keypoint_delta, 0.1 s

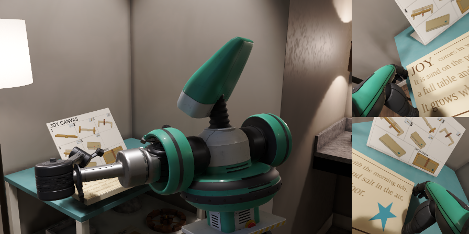R -141 624 1546, -8 99 -8, -69 0 72, 88, tips 10 -4 124, 18 99 125, 4 99 126, -13 98 122, -28 99 105. L -388 624 1274, 8 99 9, 79 -1 -62, 88, tips 10 4 124, 18 -99 125, 4 -98 125, -13 -99 122, -27 -95 107. Base. Camera 676, 0 23 97, 100 -1 0

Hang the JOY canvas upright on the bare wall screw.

R538477503490499500505499502t509503502i504497501m500499500r500500500l500500500 L531477530485500505519499495t506493502i503504501m500501500r500500500l499497498 B500500500
